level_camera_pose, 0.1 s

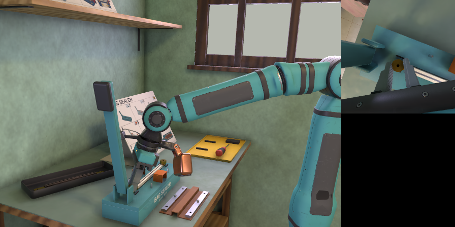R -102 418 905, -31 95 -6, -22 -1 97, 22. Camera 1305, 1 21 98, 100 -3 0
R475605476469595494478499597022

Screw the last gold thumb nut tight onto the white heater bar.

R475604476470595493476499597000
